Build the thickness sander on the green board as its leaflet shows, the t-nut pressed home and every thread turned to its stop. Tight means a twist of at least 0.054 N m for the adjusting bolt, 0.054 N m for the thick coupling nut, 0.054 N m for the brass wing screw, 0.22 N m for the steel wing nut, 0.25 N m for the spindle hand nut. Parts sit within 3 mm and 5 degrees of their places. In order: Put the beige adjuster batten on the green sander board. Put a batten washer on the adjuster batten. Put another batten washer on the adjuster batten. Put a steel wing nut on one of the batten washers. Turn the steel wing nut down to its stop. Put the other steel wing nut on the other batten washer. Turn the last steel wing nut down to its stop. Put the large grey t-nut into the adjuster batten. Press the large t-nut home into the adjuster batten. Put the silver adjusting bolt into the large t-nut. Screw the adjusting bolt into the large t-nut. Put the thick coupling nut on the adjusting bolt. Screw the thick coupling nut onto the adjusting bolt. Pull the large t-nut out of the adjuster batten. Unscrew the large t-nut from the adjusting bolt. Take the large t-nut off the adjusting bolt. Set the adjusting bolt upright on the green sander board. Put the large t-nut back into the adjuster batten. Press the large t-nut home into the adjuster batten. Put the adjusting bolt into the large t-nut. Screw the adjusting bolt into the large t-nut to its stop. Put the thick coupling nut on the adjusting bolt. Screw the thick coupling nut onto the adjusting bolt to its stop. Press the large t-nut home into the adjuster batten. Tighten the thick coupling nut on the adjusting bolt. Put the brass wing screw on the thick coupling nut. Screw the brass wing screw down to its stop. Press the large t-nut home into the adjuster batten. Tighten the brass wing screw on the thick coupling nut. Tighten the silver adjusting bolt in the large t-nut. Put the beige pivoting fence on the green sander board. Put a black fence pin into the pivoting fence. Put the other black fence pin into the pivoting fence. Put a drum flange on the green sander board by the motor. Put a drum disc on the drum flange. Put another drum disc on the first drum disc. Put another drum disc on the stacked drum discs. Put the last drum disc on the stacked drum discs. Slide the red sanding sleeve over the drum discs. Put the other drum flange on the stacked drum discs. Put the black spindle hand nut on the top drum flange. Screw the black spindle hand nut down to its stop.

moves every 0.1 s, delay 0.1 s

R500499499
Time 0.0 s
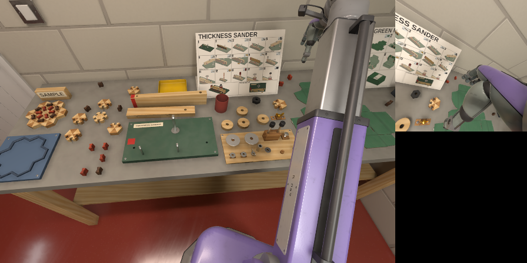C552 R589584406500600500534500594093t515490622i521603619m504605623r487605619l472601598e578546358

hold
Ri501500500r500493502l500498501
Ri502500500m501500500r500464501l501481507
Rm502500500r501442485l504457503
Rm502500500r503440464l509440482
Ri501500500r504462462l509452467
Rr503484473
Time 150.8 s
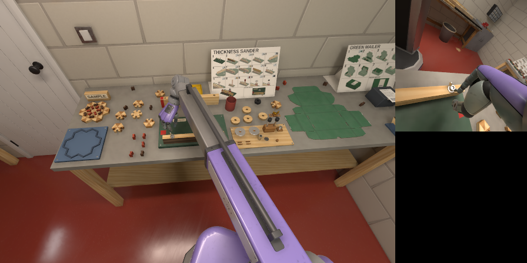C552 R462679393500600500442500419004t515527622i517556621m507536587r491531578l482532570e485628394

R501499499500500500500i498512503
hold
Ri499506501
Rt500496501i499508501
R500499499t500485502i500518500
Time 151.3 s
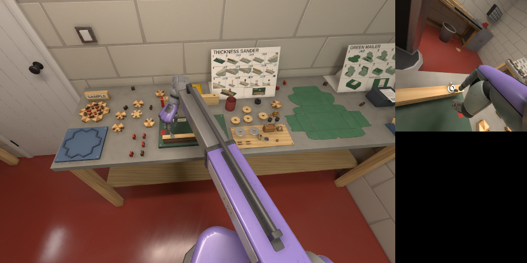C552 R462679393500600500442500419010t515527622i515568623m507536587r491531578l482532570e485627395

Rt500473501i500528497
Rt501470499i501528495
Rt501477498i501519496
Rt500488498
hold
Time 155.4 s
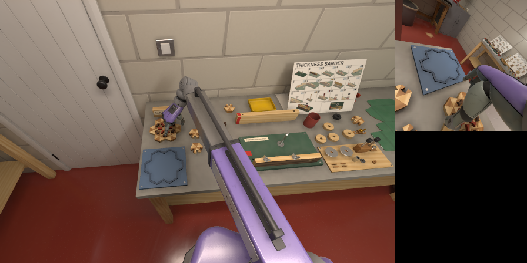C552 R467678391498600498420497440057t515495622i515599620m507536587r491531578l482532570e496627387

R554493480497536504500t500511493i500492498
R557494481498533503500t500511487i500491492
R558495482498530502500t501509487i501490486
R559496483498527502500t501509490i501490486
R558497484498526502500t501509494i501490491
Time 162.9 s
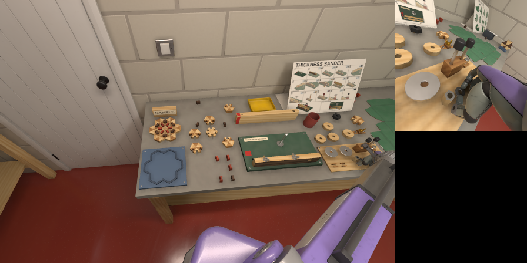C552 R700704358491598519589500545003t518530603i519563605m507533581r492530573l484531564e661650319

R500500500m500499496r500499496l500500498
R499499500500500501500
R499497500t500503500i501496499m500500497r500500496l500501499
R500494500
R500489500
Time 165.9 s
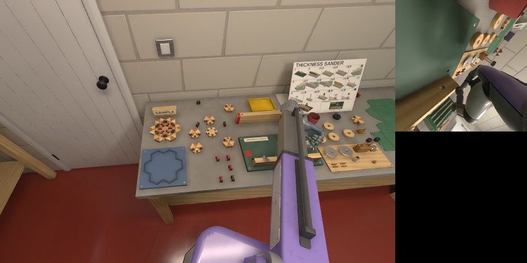C552 R633686365508525403591537517000t518533604i519562605m507532573r492529567l483531559e597652384

R494516497
R498508498
hold
hold
hold
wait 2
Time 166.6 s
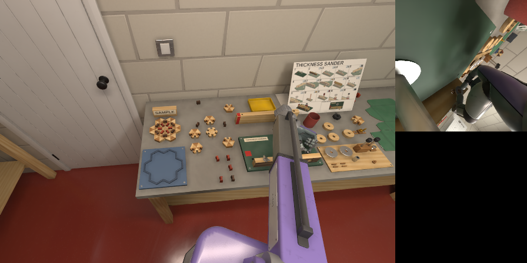C552 R630691364508522403592537516000t518533604i519562605m507532573r492529567l483531559e594660385

hold
R501499498
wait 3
R499501498498499501500
R498503498497497501500
R498505497496496502500
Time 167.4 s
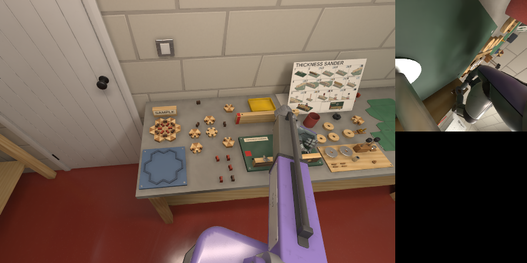C552 R630692364509520402591538516000t518533604i519562605m507532573r492529567l483531559e594660385

R498505497496497502500
R498504497497498501500
R499502497498498501500
R501500497
R502499496
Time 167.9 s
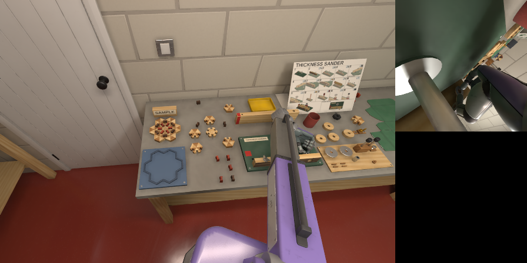C552 R629694363513515402589541519000t518533604i519562605m507532573r492529567l483531559e592664384

R502499497
hold
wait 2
R501499498
R502499497
R503499496
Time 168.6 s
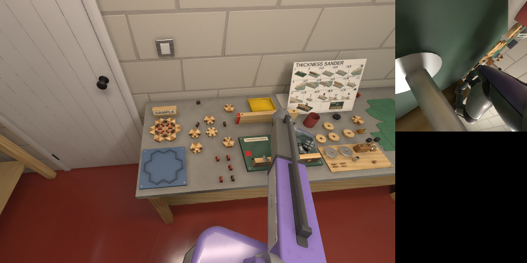C552 R630694362513515402589541519000t518533604i519562605m507532573r492529567l483531559e592664383

hold
R501499497
R501500497
R501500497
R501500497
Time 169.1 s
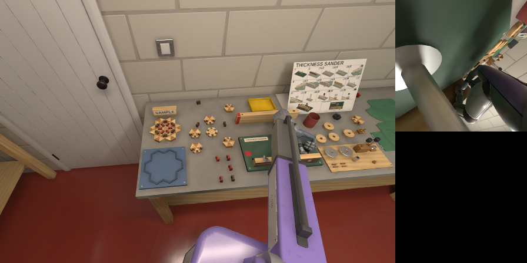C552 R630694361513515402589541519000t518533604i519562605m507532573r492529567l483531559e593664382

R501500496
R501500495
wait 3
R501500497
R501500498
hold
R501500498
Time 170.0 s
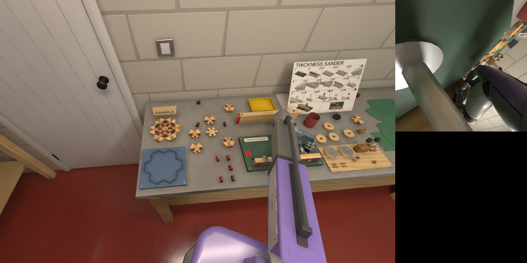C552 R630694361513515402589541519000t518533603i519562604m507532573r492529567l483531559e593664381

R501501498
hold
R500501498
hold
hold
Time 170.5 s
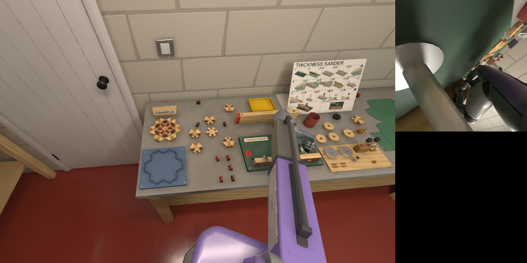C552 R630694361514515402589541519000t518533603i519562604m507532573r492529567l483531559e593664382

R501501497
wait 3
Ri501495498
R500501498t500501499i500496498m500501501
Rt500501500m500501502r499500500l500500502
R501501499m500501503l500500503
Ri501497499m500500503r500501501l500500504
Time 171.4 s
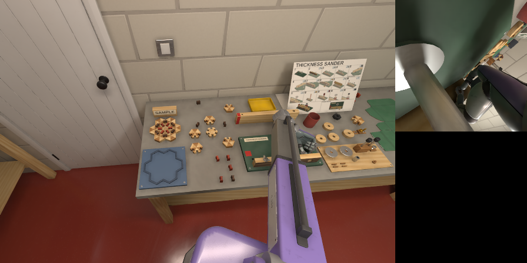C552 R630694361514515402589541519000t517533603i518562605m507533574r492529567l483531559e592664381

Rt501500500m500500503r500501502
R501501498m500501503l501501503
Rr500500501l501501503
Rm500501502r500500501
R500501497l500500502
Rm500500502l500500502
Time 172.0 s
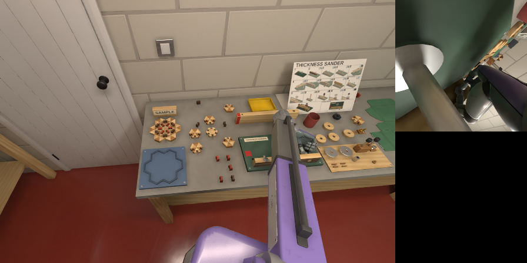C552 R630694361514515402589541519000t517532604i519561605m507534579r492530572l483531564e593664382

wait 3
Rr499500500
hold
hold
Ri500498499m500501501l501501502
Rt501499500i500501499m500501503r500500502l500501502
Rt500498500i499503500r500501503l500500504
Rt500497501i499504501m499501504r500501503l500500504
Rt501497501i499504501r500501503l500501503
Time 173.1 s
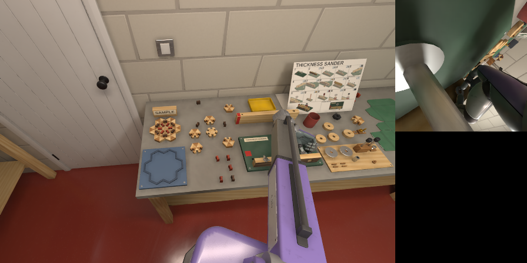C552 R630694361513515402589541519001t517532603i518562604m507535583r491530575l482531567e592664381

Rm500501503
Rt501498501i500501500l500501502
R500499498m500501501
hold
hold
Rt501498501
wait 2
Rt500494501i499503500
Rt500493502
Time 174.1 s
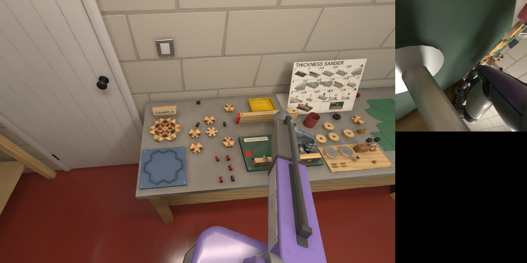C552 R630694361513515402589541518006t518530604i518566605m506536587r491532578l482532571e593664381

Rt500493502
R500499498i500501500
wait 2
R499499498
Rt499497501
hold
R500499498t499498501
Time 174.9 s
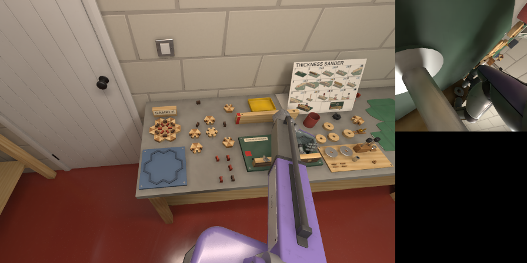C552 R630694361513515402589541518013t518525604i517569605m506537587r491532578l482532571e592664382

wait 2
R500499501t499499501
R500498505
R499498510t500501500
R498497514t500502499
R499494513
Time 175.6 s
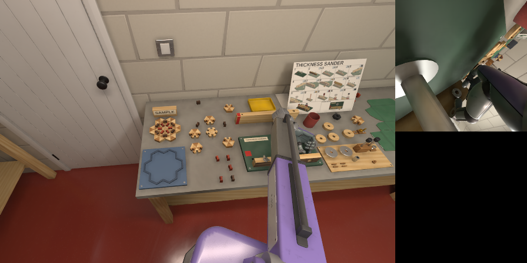C552 R630694364513515402589541519013t517524605i517569605m506537587r491532578l482532571e592664384

R499491510
R500492505
hold
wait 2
Rt500500501i499502502
Rt501495507i498509509
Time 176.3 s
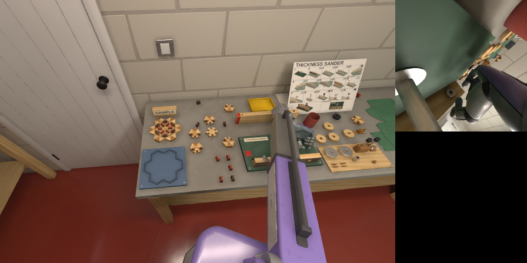C552 R630691368513515402589541519012t517525604i517569605m506537587r491532578l482532571e592662388

Rt502484514i498521514
Rt499472516i498527511
Rt498471510i500522504
Rt499481503
Rt500491500i501506499
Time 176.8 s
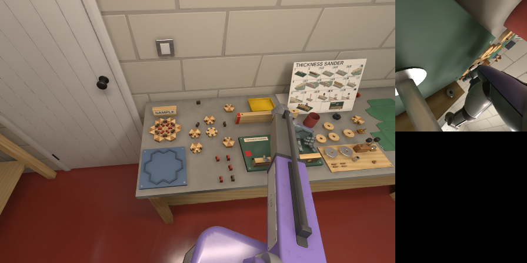C552 R630691368513515402589541519057t517496622i515599619m506537587r491532578l482532571e592662388

hold
Rt498498500
R503499500504501496500
R508498503513502491500
R517496506522504485500
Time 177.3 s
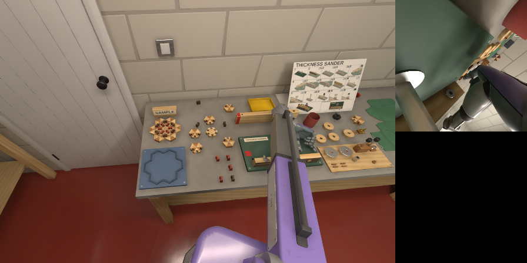C552 R630691368513518403591537519065t515490622i516603619m506537587r491532578l482532571e592662388

R526496509527504482500
R529500508526504482500
R524507503521503486500
R515509498513502491500
R507505497506501496500
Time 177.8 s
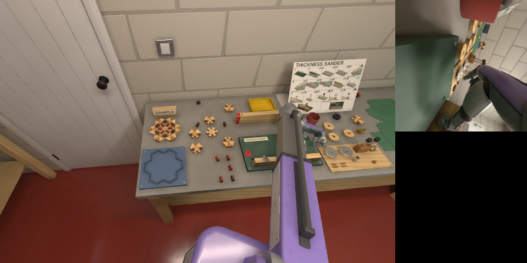C552 R642694372516551415598503521065t515490622i516603619m506537587r491532578l482532571e598657385

hold
hold
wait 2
R500499496500499500500
R500498492
R500498491
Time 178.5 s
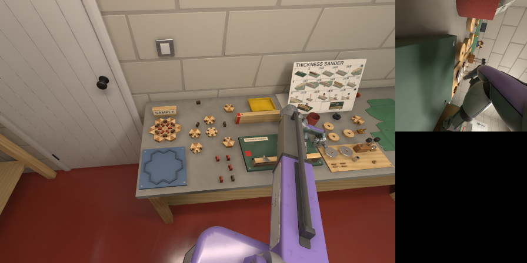C552 R643695371517553417598501521065t515490622i516603619m506537587r491532578l482532571e599658383

R501499492
R501499494
R501499495
hold
R500499497
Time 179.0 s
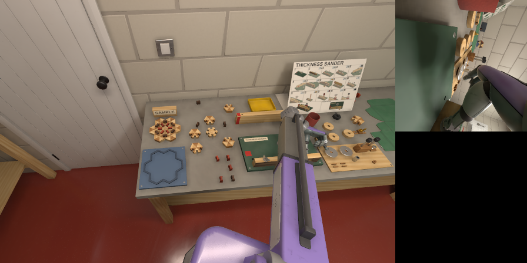C552 R643694368518553417598501521065t515490622i516603619m506537587r491532578l482532571e599658379

R500499497t499500500
R500499496
R501499496
R501499496
R500500495t497500500
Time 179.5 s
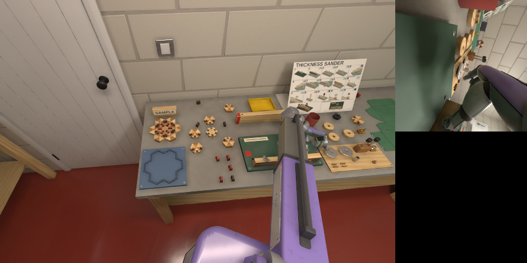C552 R643694368517553417598501521064t517490622i516603619m506537587r491532578l482532571e599658379

R500500495
hold
Rt496499499
Rt495499499
hold
Rt494499499
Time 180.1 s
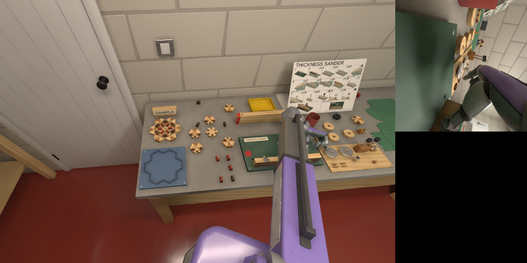C552 R643694367516553417598501520064t517491622i516603619m506537587r491532578l482532571e599658379

hold
Rt493499500
R500500495
R501500493
R501500491t493498499
R501500489t492498499
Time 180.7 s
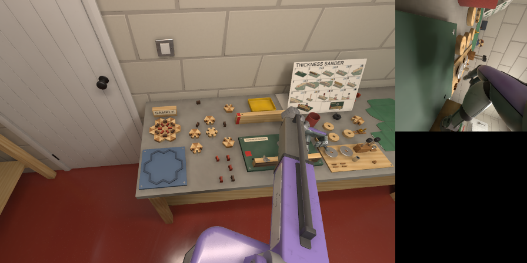C552 R643694367516553417598501520064t517491622i516603619m506537587r491532578l482532571e599658378

R501500488500498499500t491498499
R501501488
R500502488t489497498
R500502488t488497498
Rt487497498
